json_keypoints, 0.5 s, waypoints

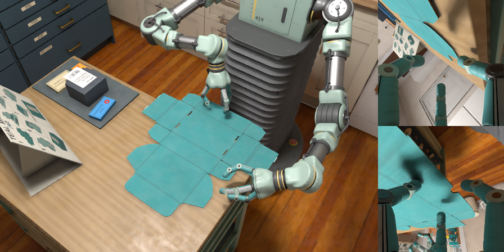R 389 -21 24, 21 30 -93, -45 88 18, 74, tips 0 -45 147, 39 22 147, -39 23 146. L 700 203 61, 46 -79 -40, 3 47 -88, 62, tips 0 39 147, 34 -20 147, -34 -19 147. Base. Camera 1214 442 1031, -51 -38 -77, -59 81 -1
{"right": {"points": [363.4, -57.5, 135.4, 410.1, -62.2, 15.4, 368.0, 20.4, 32.8], "thumb": [0.0, -45.0, 146.5], "index": [39.2, 22.5, 147.0], "middle": [-39.1, 22.8, 146.3]}, "left": {"points": [645.4, 298.6, 109.3, 701.2, 222.6, 24.4, 699.0, 184.2, 97.2], "thumb": [0.0, 39.4, 146.5], "index": [34.2, -19.6, 146.6], "middle": [-33.6, -19.4, 146.9]}, "base": [0.0, 0.0, 0.000]}

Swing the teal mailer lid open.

{"right": {"points": [363.2, -57.6, 118.8, 409.8, -62.3, -1.3, 367.8, 20.2, 16.1], "index": [38.9, 22.4, 147.3], "middle": [-38.7, 23.2, 146.7]}, "left": {"points": [645.2, 298.3, 106.9, 701.1, 222.5, 21.8, 698.9, 183.9, 94.9], "thumb": [0.0, 39.5, 147.1], "index": [33.8, -19.6, 146.9], "middle": [-33.8, -19.6, 146.9]}, "base": [-0.1, 0.0, -0.001]}
